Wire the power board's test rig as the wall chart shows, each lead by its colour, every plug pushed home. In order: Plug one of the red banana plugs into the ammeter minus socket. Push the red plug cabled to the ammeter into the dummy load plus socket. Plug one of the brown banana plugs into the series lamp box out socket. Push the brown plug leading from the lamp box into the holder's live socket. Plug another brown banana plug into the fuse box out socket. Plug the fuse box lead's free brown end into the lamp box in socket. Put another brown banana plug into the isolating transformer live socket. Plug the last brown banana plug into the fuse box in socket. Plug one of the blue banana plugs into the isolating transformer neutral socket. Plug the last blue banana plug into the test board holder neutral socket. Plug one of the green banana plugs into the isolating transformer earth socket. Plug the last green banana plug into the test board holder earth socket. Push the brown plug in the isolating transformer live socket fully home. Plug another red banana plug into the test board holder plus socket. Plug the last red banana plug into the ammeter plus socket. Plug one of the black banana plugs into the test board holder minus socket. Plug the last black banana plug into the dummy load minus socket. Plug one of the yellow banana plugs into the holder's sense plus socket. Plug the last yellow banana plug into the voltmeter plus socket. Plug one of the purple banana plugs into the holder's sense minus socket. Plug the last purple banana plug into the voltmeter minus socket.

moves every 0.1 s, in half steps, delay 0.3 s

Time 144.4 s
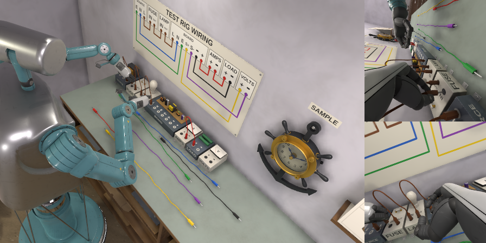C547 R476749520476550583596501528013t517527606i518567607m506543574e473745403 L464759562544583534434504575000t515466624i516445625m506456563e364718538

L500506500
hold
hold
hold
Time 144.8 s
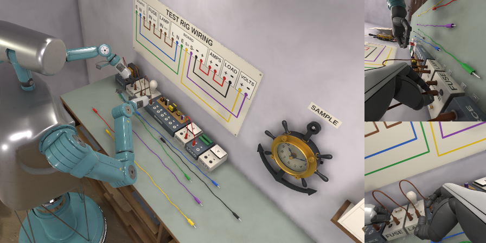C547 R476749520476550583596501528013t517527606i518567607m506543574e473745403 L464761562544584533434505575000t515466624i516445625m506456563e365718538

L500502502498500501500t502483494i503518492m500499500
L501502502t503480493i504521491
L502502500498500501500i504521490
Li504521490m500500499
L500504500t503479492i504522490
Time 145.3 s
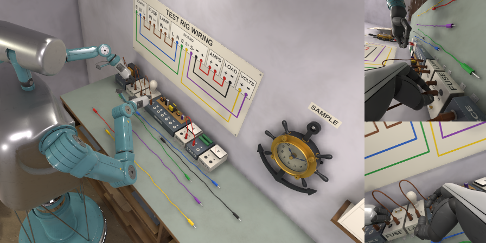C547 R476749520476550583596501528013t517527606i518567607m506543574e473745403 L464761562544584532434505575000t515465623i516445625m506456563e365718538

L500506502
L498512501
L498516501
L495520503
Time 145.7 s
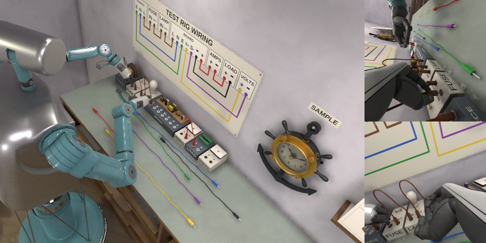C547 R476749520476550583596501528013t517527606i518567607m506543574e473745403 L464761562543585532434505575000t514466624i517446625m506455563e366718538

L495518503
L493524502
L493526502
L493526502
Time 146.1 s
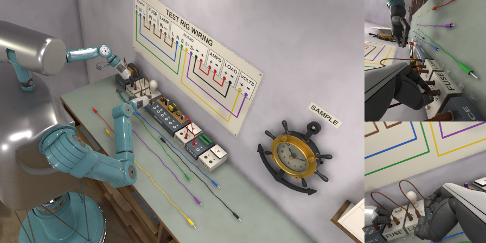C547 R476749520476550583596501528013t517527606i518567607m506543574e473745403 L464763562543584531434506575000t514465623i517445625m506455562e366719537

L495522503
L496520501
L496522501e500498502
hold
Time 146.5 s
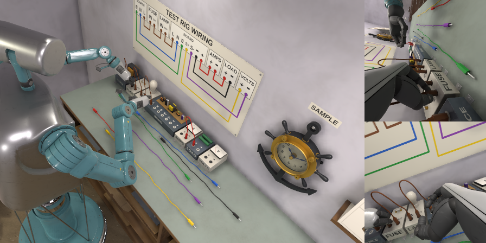C547 R476749520476550583596501528013t517527606i518567607m506543574e473745403 L464764562544584531434506575000t513464623i517445625m506455562e366720537

hold
hold
L500506502
L501496502
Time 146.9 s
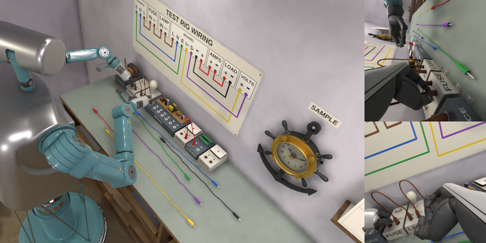C547 R476749520476550583596501528013t517527606i518567607m506543574e473745403 L464765562544584532434506575000t512464623i517445625m506455562e365719537

L502494500
R500500500
hold
hold
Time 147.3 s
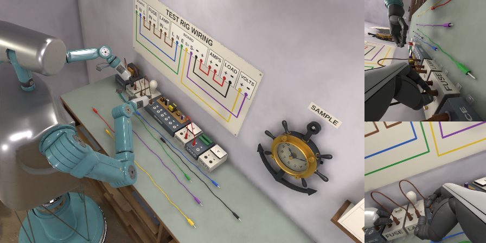C547 R476750520476550583596501528013t517527606i518567607m506543574e473745403 L464764562543585531434505575000t514465623i517445625m506455562e366719537

hold
hold
L500496500
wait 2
R511500488497502497500t500502500i500499500 Lt501489497i501512496
R523502475495504497500t501507498i501494498m500500498 L500498500t499500500i500501500
R542502457488506497500t500502499i500498499m499500500 Lt500501500i500499500
R557502442484510496500t501507497i501493497m500500498e536488462 Lt500501500i500499500
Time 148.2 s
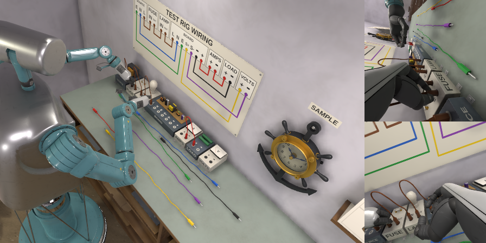C547 R477750520476550583596501528013t517527606i518567607m506543574e473745403 L464764562543585531434505575000t514465623i517445625m506455562e366719537

R568502432483512496500t500498501i499502501m500500501e542484455 Lt500501499i500498499
R571504429481512495500e541482452 Lt500502499i500498499
R573502429479512493500e536480453 L495494497t500509500i499489499m500501504
R573502429479512493500i500501501e534478455 L489484493t501509501i499489500
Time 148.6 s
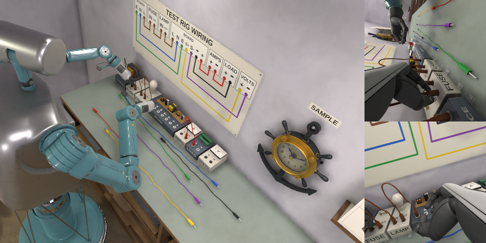C547 R487750509482558579598500522004t518533604i518561606m506543573e477744397 L464763562543585532434505575003t514467624i517443626m506455562e366719537

R571504427479512495500e532478454 L483472486t501505501i499492500m500501508
R573504427481514495500e530476454 L481462477
R573504427481512493500e527474455 L481456460502500500500m500500503
R573504427479512493500e525474457 L484454440504500501500m500500502
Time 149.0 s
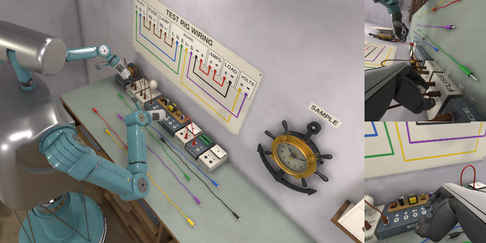C547 R503751494492570571599498513009t517530606i518565608m506543574e485740387 L463761561543585532434505575015t514475624i516433625m506456566e364718538

R571504429479512495500e524472461 L489458419504500501500m500500502
R573502429481514495500e522472462 L493462404504500501500
R573504429481512493500e520472462 L495468396504500501500m500500502
R573506429479508493500e518470461 L496474392504500501500m500500502
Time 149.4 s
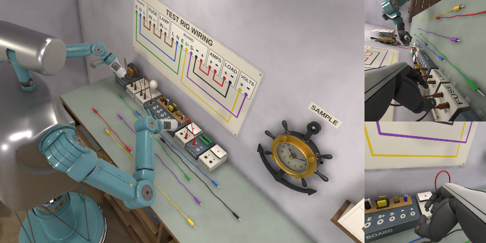C547 R518753478501580560600495505010t517530606i518565608m506543574e491735377 L459752551543584534434503575016t515475624i516431625m506457571e356715540

R568508434479500493500e516466459 L496490392
R565512438481492493500 L495502396
R559516442481482493500 L495510412500500500500
R557518446481472495500 L498510434
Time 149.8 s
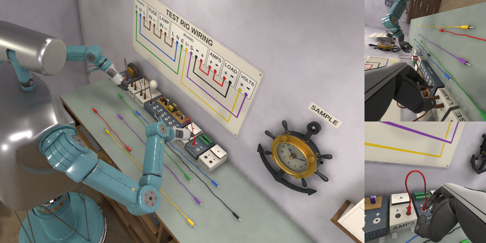C547 R534754462509587548600491499010t517530606i518565608m506543574e495729369 L457745529542583537434500575016t515475624i516431625m506457573e353714540

R556518448483468496500 L499508461
R556520448483470494500 L500504484
R556520448483470494500
R556518448481468493500
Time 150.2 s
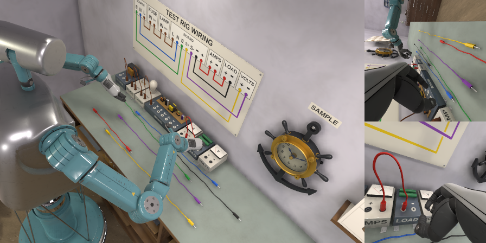C547 R546758449506593536598488516010t517530606i518565608m506543574e498721359 L457747512542583537434500575016t515475624i516431625m506457574e356718538

R556518448481468493500
R554520447481470495500
R554520447483470496500
R554518447483470494500
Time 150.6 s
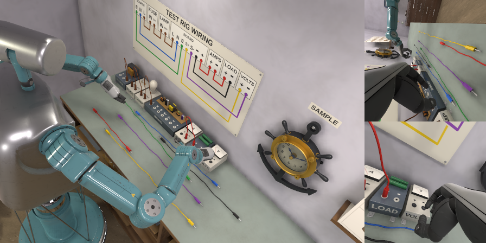C547 R558762438503597524591487539010t517530606i518565608m506543574e499714352 L457747511542583537434500575016t515475624i516431625m506457574e356719538

R554518449483470494500
R548518454483472494500
R537514466487478495500
R522510479490484498500
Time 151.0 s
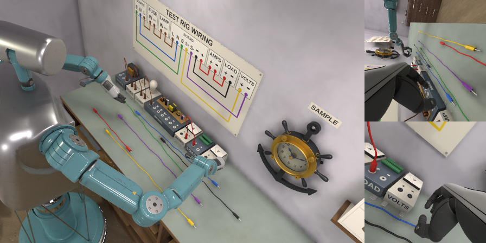C547 R570766426503599512580490559010t517530606i518565608m506543574e501709352 L457747512542583537434500575016t515475624i516431625m506457574e356719538

R511504490
hold
R500500500
hold
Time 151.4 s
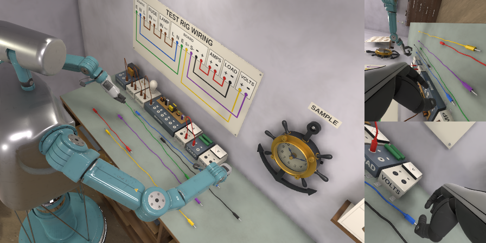C547 R577769419504600505570494571010t517530606i518565608m506543574e503709356 L457747512542583537434500575016t515475624i516431625m506457574e356719538

hold
hold
L500502500
L500504500
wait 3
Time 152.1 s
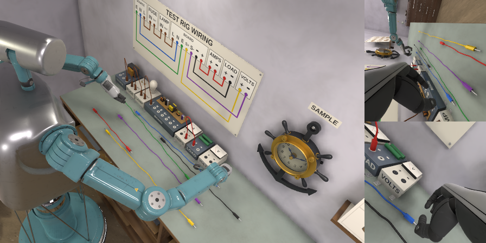C547 R577769419504600504570494571010t517530606i518565608m506543574e503709356 L457747512542583537434500575016t515475624i516431625m506457574e356719538

R500518500
R500536500500500498500
R500550498500502498500e498514510
R500552498
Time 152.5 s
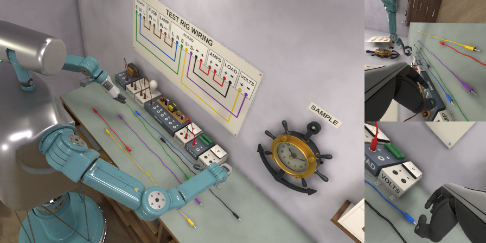C547 R577769419504600504570494571010t517530606i518565608m506543574e503709356 L457748512542583537434500575016t515475624i516431625m506457574e356719538

R500542498
R498530500
R500518500
R500514500
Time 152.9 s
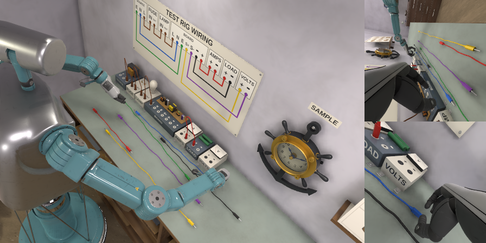C547 R577779419505600505571493570010t517530606i518565608m506543574e502712359 L457748512542583537434500575016t515475624i516431625m506457574e356719538

hold
L500500500
hold
hold
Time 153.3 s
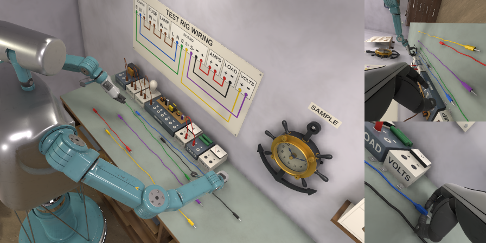C547 R577782419505600505571493570010t518530606i518565608m506543574e502715361 L456748512542583537434500575016t515475624i516431625m506457574e356719538

Rt500505501i500495500
hold
Ri501495500
Rt500503500i501495500
Ri501495500
Rt500498500i500499500
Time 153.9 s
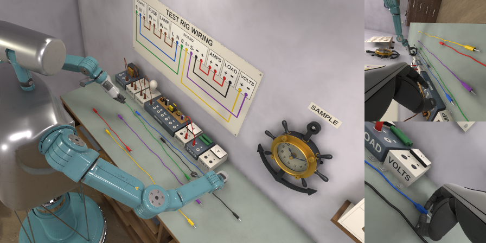C547 R577782419505600505571493570004t518533606i518561608m506543574e502715361 L456748511542583537434500575016t515475624i516431625m506457574e356719538

Rt500499499i500498498m500500499
Rt500501499i500497498m500500497
hold
Rt500503500m500500497
Ri500496499m500500497
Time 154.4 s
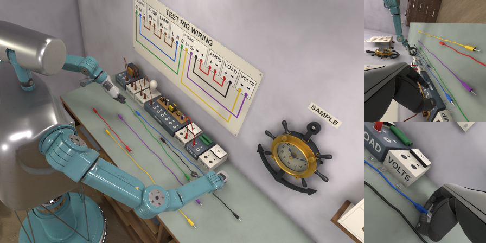C547 R577783419505600505571493570003t518533606i519558608m506543574e502715361 L456748512542583537434500575016t515475624i516431625m506457574e356719538

Rm500500497
Ri501496499m500500497
hold
R500500500m500500497
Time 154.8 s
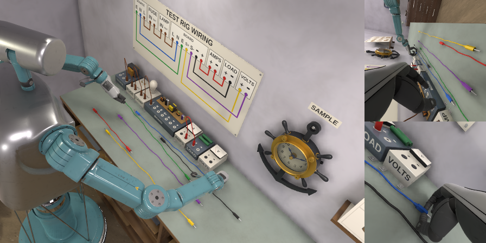C547 R577783419505600505571493570002t518534606i518557608m506543570e502715361 L456748512542583537434500575016t515475624i516431625m506457574e356719538

R500496500
R498490500
R500482500
R500480500t500504498i500496498m500501499
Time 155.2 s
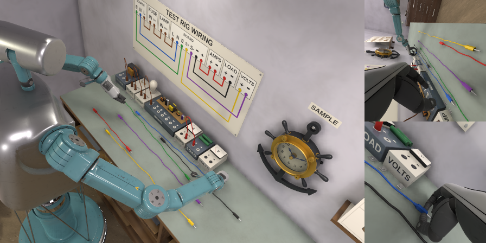C547 R577782419505600505571493570001t518534606i519557608m506543566e502715361 L456748512542583537434500575016t515475624i516431625m506457574e356719538

R495474505500502502500
R485464513501502504500
R473450524506500508500
R462440536510500511500
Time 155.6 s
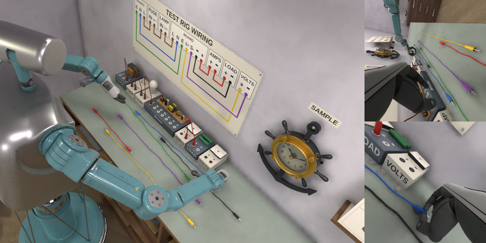C547 R577779419505600505571493570001t518534606i519556608m506544565e502713359 L456748512542583537434500575016t515475624i516431625m506457574e356719538

R455430542509502513500
R449426547511502515500
R447424549510502517500
R447424547510502517500
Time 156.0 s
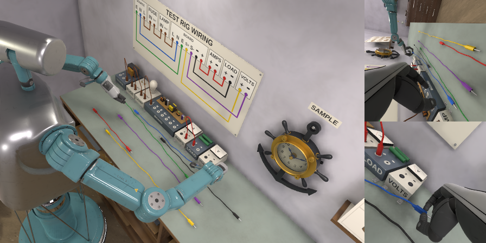C547 R572770424500600508572494570001t517534606i519556608m506544564e502709355 L457748512542583537434500575016t515475624i516431625m506457574e356719538

R447422549511500515500
R447424549511500515500
R447424549513502515500e509480506
R447424549512502517500
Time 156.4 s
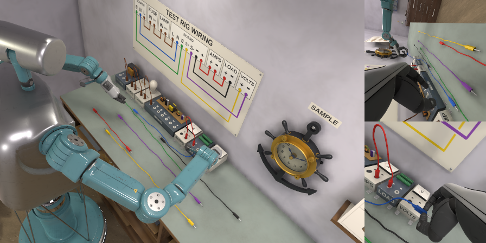C547 R560753434489598516573497568001t517534606i519556608m506544564e503705353 L457748512542583537434500575016t515475624i516431625m506457574e356719538

R447424549510502517500
R448424551511502515500
R449424549511500515500
R447424549511500515500
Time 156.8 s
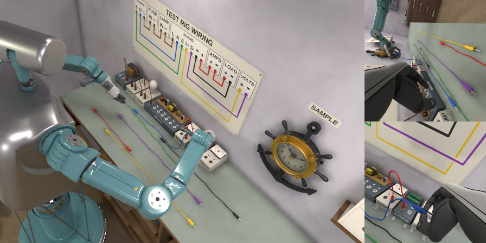C547 R548737445479595524574500567001t517534606i519556608m506544564e505701354 L456748512542583537434500575016t515475624i516431625m506457574e356719538

R445426548511502515500
R446426551511502515500
R446428553513502515500
R443432556513502515500
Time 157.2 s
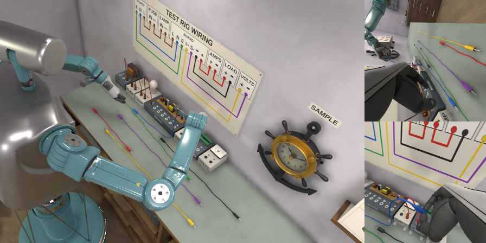C547 R537721456469590531575503566001t517534606i519556608m506544564e507699360 L457748512542583537434500575016t515475624i516431625m506457574e356719538

R441438558510502517500e509486546
R440440559511500515500e508484549
R440442561511500515500
R439444563511502515500
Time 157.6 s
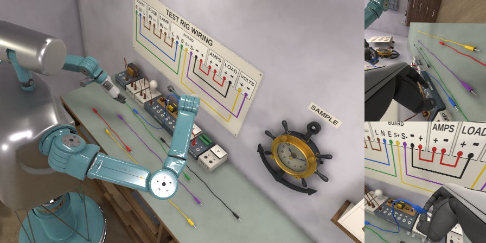C547 R525705467460583539576505565001t517534606i519556608m506544564e510697369 L457748512542583537434500575016t515475624i516431625m506457574e356719538

R439444563511502515500
R440444561511502515500
R440442561513502515500
R439442563513502515500
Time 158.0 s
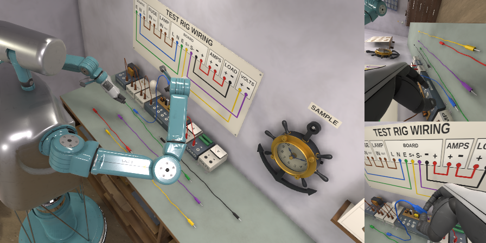C547 R512692480452575546575509565001t517534606i519556608m506544564e511694381 L457748512542583537434500575016t515475624i516431625m506457574e356719538

R437444563511502515500
R437444563511502515500
R440444561511502515500e483472560
R443444558511502513500
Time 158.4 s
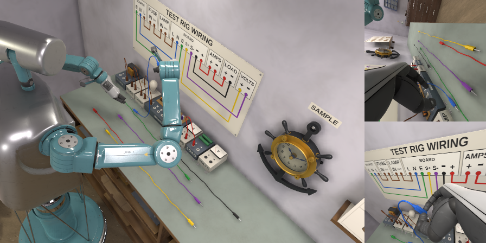C547 R498680494444565552575512565001t517534606i519556608m506544564e510690394 L457748512542583537434500575016t515475624i516431625m506457574e356719538

R451446550510502511500
R462450538508502508500
R475454525505502505500
R489460512503500505500
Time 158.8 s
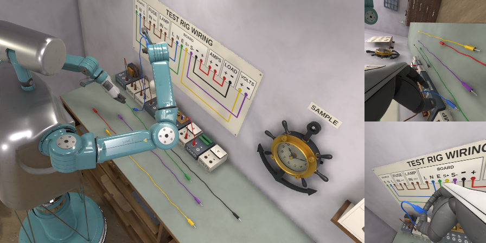C547 R485667507439555557574515565001t517534606i519556608m506544564e507684408 L457748512542583537434500575016t515475624i516431625m506457574e356719538

R497468503
R500476500
R500484500
R500490498
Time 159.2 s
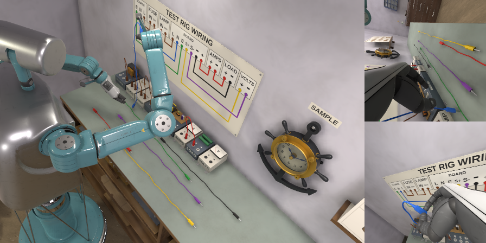C547 R479657513437550560574516565001t517534606i519556608m506544564e503679415 L456748512542583537434500575016t515475624i516431625m506457574e356719538

hold
hold
hold
hold
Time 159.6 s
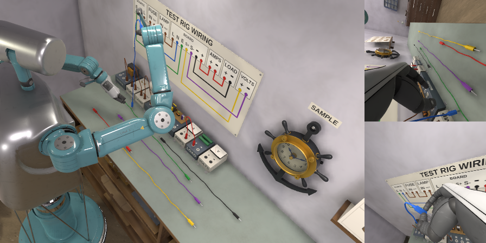C547 R479653513436549559574517565001t517534606i519556608m506544564e503676416 L456748512542583537434500575016t515475624i516431625m506457574e356719538

hold
hold
hold
hold
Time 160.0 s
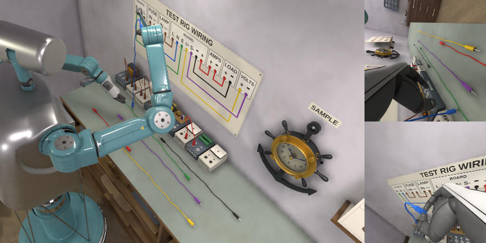C547 R479653513437549560574516565001t517534606i519556608m506544564e503676416 L456748512542583537434500575016t515475624i516431625m506457574e356719538

hold
hold
hold
hold
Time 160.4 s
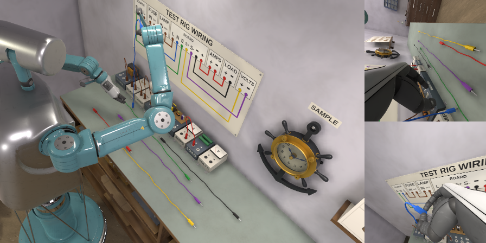C547 R479653513437549560574516565001t517534606i519556608m506544564e503676416 L457748512542583537434500575016t515475624i516431625m506457574e356719538

L504508507500506502500
L508516518499514504500t501492499i500506499m500500499
L513526532499522506500t500498500i499501500m500499500
L518534544498528508500t501494499i501505499
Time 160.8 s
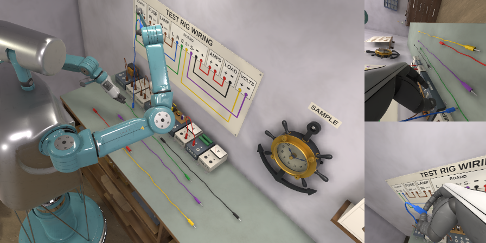C547 R479653513437549560574516565001t517534606i519556608m506544564e503676416 L457748512542583537434500575016t515475624i516431625m506457574e356719538

L521538548498530508500t501484495i502515495m500500498
L523538547499530506500t500498500i500501500m500500501
L524542537499524504500t500506502i499495502
L524546527499518504500t499511503
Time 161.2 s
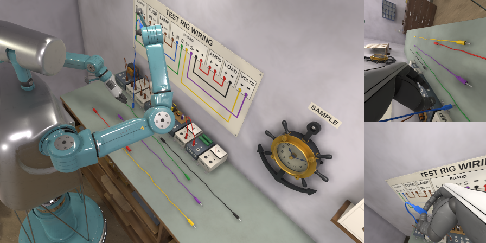C547 R479653513437549560574516565001t517534606i519556608m506544564e503676416 L459753518543585530446498584011t515471624i515434625m506456574e358717539

L525544516i499496501
L522538510
L517532504500500500500
L511524505
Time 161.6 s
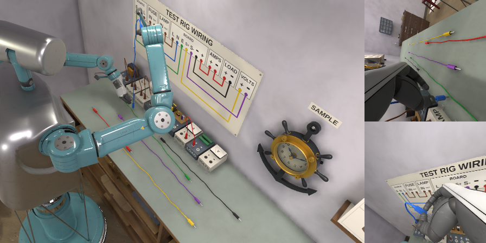C547 R479653513437549560574516565001t517534606i519556608m506544564e503676416 L464762525545587521461498592010t515470624i516435625m507456574e366718537

L507516504
L506510501
L504506501
hold
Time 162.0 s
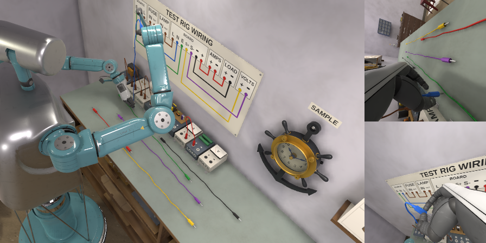C547 R479653513437549560574516565001t517534606i519556608m506544564e503676416 L468769527545587520463498593013t515473625i515434625m507456575e370721535

hold
hold
L500500500503500503500t500494500i500504500
L502500499505500503500
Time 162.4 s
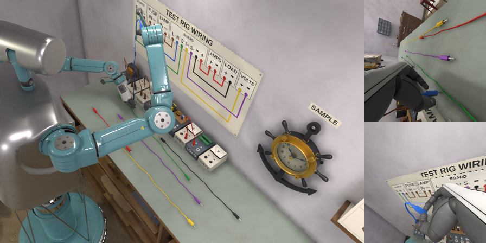C547 R479653513437549560574516565001t517534606i519556608m506544564e503676416 L469771527545587520463498593013t515473625i515434625m507456575e371722535

Lt500494500i500504500
L502500499502500500500t500495500i500505500
Lt500495500
Lt500495500i501505500
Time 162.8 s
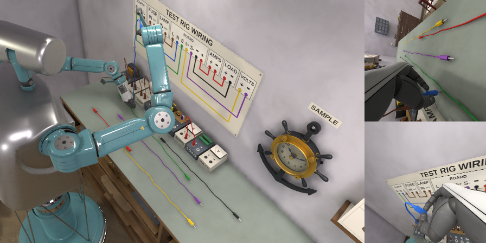C547 R479653513437549560574516565001t517534606i519556608m506544564e503676416 L469771527543587522463495593006t515468625i515437625m507456574e372721535

Lt500499500i500501500
Lt501493498i501507498m500500499
Lt501488496i502512496m500500497
Lt501485495i502515495
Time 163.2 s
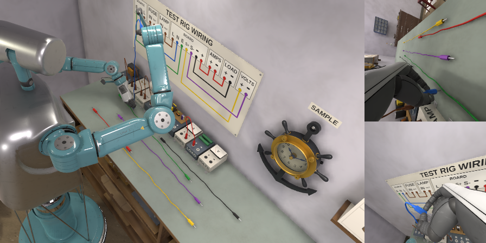C547 R479653513437549560574516565001t517534606i519556608m506544564e503676416 L470771527543587522463495593001t515464625i516440626m507456574e372721535

Lm500500497
Lm500500497
Lm500500497
Lm500500497
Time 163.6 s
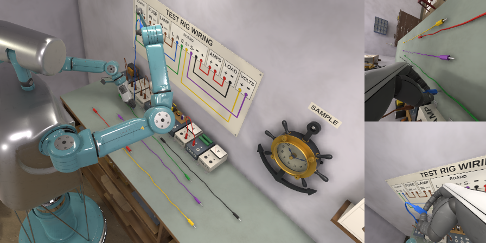C547 R479653513437549560574516565001t517534606i519556608m506544564e503676416 L470771527543587522463495593000t515463625i516442626m507456572e372721535

hold
Lm500500497
R500508498500502498500 L497494503
R501520496 L494486507500498500500m500500497
R502542490500506498500 L490474516500494498500
R501562486501508496500 L484464525500490498500m500500497
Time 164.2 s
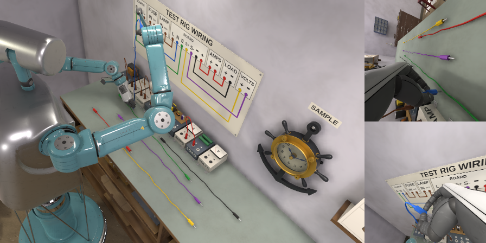C547 R479653513437549560574516565001t517534606i519556608m506544564e503676416 L470771527543587522463495593000t515463625i516442626m507456567e372721535

R502578482503510497500 L475460535501488496500
R503588478503510497500e517558457 L466462547499488496500
R504594476501510496500e513558454 L459472558499486496500
R503596478501512494500e507558456 L455478565499486496500
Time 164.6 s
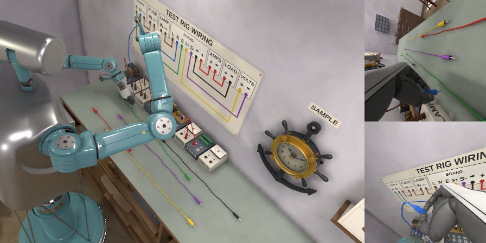C547 R480662512440550562577514562001t517534606i519556608m506544564e505682412 L467766530543587524459495591000t515463625i516442626m507456564e369719537

R501594480503512495500e502560459 L455480567501486496500
R501594480503512497500e497560460 L453482567501486496500
R499594485501510496500 L453482567499486496500
R497594495501510496500 L452482569499486496500
